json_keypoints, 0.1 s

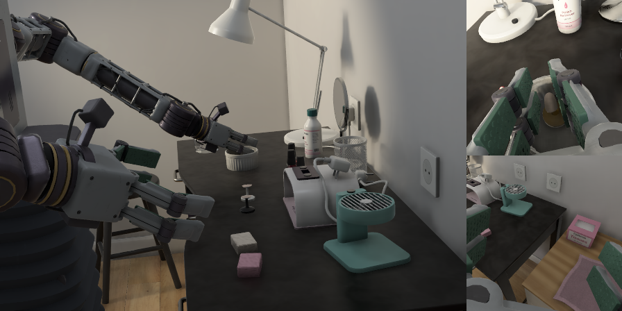R 398 -427 291, 77 51 -38, 46 -86 -24, 112. L 580 600 57, 77 40 -49, 46 -89 0, 22. Camera 412 -1178 547, 7 96 -28, 99 -9 -7
{"right": {"points": [306.3, -488.8, 337.1, 368.2, -370.5, 306.6, 428.3, -483.6, 275.2]}, "left": {"points": [486.8, 551.7, 116.4, 589.3, 580.8, 57.1, 569.9, 618.3, 57.2]}}

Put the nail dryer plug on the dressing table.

{"right": {"points": [346.2, -445.6, 339.8, 411.4, -331.4, 301.6, 465.1, -448.2, 271.9]}, "left": {"points": [487.0, 551.6, 118.4, 589.4, 580.7, 59.2, 570.2, 618.2, 59.3]}}
